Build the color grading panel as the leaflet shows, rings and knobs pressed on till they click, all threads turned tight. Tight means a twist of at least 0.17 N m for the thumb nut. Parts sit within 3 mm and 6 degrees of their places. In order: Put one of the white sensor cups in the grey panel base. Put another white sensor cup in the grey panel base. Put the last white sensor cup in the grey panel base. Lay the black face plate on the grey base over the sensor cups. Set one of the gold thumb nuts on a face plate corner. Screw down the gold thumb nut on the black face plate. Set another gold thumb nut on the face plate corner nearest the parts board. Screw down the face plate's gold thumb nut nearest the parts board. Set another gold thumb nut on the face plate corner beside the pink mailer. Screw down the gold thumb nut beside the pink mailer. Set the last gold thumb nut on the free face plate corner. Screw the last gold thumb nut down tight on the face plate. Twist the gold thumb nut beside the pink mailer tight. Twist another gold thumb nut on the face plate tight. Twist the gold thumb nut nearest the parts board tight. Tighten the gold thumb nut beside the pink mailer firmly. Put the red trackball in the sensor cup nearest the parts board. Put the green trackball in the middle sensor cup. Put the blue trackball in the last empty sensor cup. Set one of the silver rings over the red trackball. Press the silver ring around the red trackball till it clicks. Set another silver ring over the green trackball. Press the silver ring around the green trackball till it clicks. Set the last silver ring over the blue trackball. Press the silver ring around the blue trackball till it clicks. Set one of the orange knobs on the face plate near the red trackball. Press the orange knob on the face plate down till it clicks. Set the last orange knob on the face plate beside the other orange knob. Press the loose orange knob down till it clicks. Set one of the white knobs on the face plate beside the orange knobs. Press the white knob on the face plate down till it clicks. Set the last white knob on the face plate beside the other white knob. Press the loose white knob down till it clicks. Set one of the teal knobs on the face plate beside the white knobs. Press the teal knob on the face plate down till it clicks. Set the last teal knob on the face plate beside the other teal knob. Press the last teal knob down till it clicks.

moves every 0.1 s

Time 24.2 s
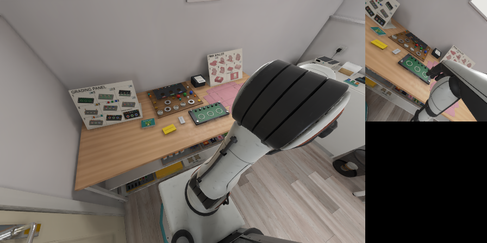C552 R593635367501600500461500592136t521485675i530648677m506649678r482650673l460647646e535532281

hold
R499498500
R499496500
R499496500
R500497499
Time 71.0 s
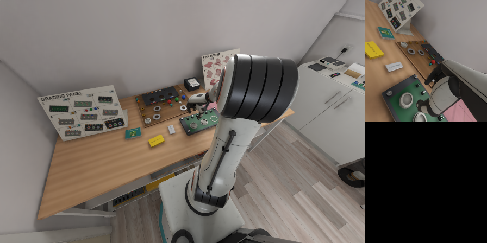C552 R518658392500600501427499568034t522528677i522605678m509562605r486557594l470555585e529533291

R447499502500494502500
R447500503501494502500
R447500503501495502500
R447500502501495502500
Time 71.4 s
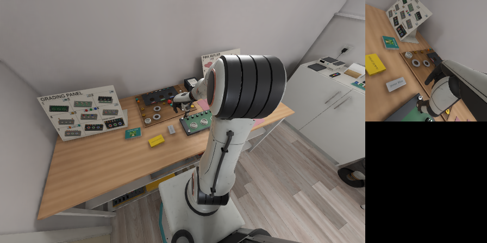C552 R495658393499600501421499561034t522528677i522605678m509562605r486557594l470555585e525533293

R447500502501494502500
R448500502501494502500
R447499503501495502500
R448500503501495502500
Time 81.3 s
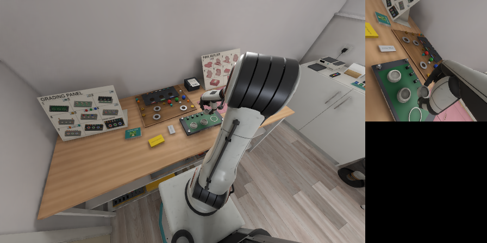C552 R547658400507599509425499567024t521536676i521597678m509564589r486560580l469560573e536536298

R544518501501505498500
R534523501501504498500
R520521500501503498500
R507515499500503498500
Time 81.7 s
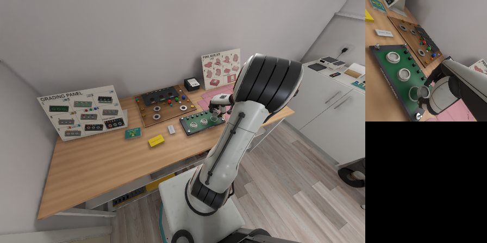C552 R562666400508599510430499571024t521536676i521597678m509564589r486560580l469560573e543539304

R501508499
R499503500
hold
hold
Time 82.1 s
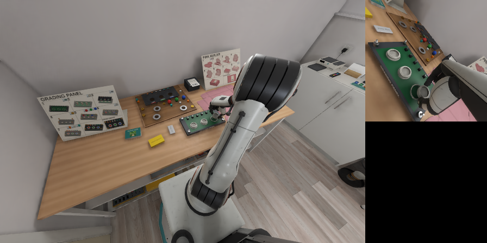C552 R563669400510599509431500572024t521536676i521597678m509564589r486560580l469560573e543539305

hold
R500499499501500500500
hold
hold
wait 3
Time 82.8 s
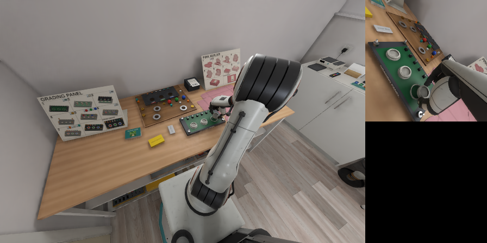C552 R563669400510599510431500572024t521536676i521597678m509564589r486560580l469560573e543539305

R495502496
R492505492501500499500
R493508492
R496507495
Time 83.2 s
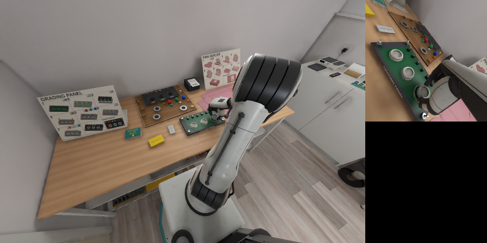C552 R561671398511599511431500572024t521536676i521597678m509564589r486560580l469560573e542539304

R497505497
R499501499500499501500
R499500499
R499500499499500501500
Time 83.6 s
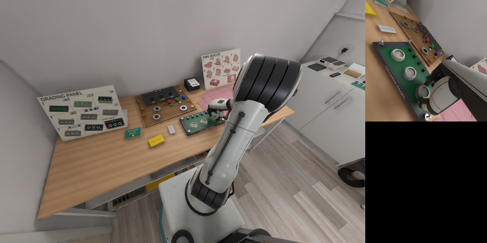C552 R560672398510599511430499572024t521536676i521597678m509564589r486560580l469560573e543539304

hold
R499499499499500501500
R500500499499500501500
R500500500498500502500
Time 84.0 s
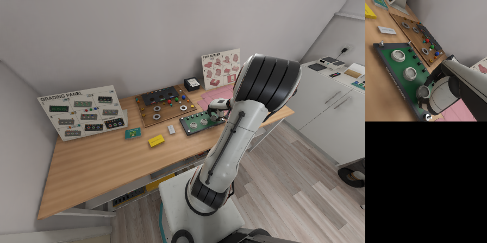C552 R560673397509599509430499572024t521536676i521597678m509564589r486560580l469560573e543539305

R501501500498500503500
R501501500497500503500
R501500501497500503500
R501500501497500503500
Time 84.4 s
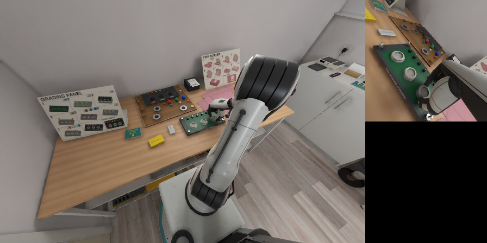C552 R560673398504600505430499572024t521536676i521597678m509564589r486560580l469560573e545541307

R501501501497500503500
Rt502509498i501491498
R500500500499500501500t500503499i500497499
Rt500499500i500501500
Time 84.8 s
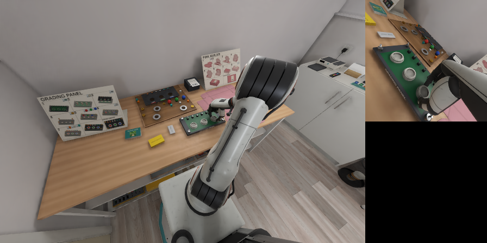C552 R560673398501600502430499572024t522535676i521597678m509564589r486560580l469560573e546542309

Ri500501500
Rt500498500i500502500
Rt500498500i500502500
Rt500496500i500504500
Rt500496500i501504500
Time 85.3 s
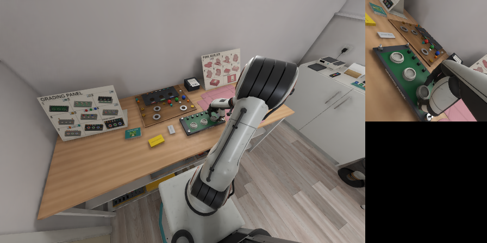C552 R560673398501600502430499572030t521531676i521601678m509564589r486560580l469560573e547542309

Ri501504500
Rt500498500i500503500
Rr501500500l499500500
Rt500500501m499498517r500497514l501496512
Rt500506500i500495500m499498515r500497512l502496511
